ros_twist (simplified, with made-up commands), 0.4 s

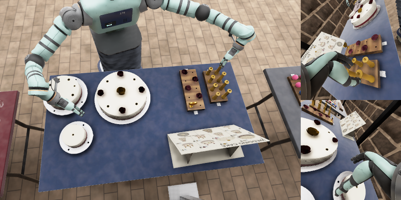R 550 -362 195, -7 11 -99, 81 59 1, 81, tips 13 -10 103, 18 89 104, 3 90 105. L 546 539 152, 0 0 -100, -50 86 0, 40, tips 13 -13 104, 18 -65 105, 3 -66 105. Base. Camera 991 -172 1117, -35 19 -92, 37 93 5

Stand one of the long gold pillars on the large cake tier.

right_twist: {linear: {x: 0.000, y: 0.000, z: 0.000}, angular: {x: 0.00, y: 0.00, z: 0.00}}
right_gripper: {position: 0.081}
right_thumb: {thumb_x: 0.000, thumb_y: 0.000, thumb_z: 0.000}
right_index: {index_x: 0.000, index_y: 0.000, index_z: 0.000}
right_middle: {middle_x: 0.000, middle_y: 0.000, middle_z: 0.000}
left_twist: {linear: {x: -0.001, y: 0.001, z: -0.104}, angular: {x: 0.00, y: 0.00, z: 0.00}}
left_gripper: {position: 0.025}
left_thumb: {thumb_x: 0.000, thumb_y: -0.021, thumb_z: 0.000}
left_index: {index_x: 0.000, index_y: 0.021, index_z: 0.000}
left_middle: {middle_x: 0.000, middle_y: 0.021, middle_z: 0.000}
cmd_vel: {linear: {x: 0.000, y: 0.000}, angular: {z: 0.000}}
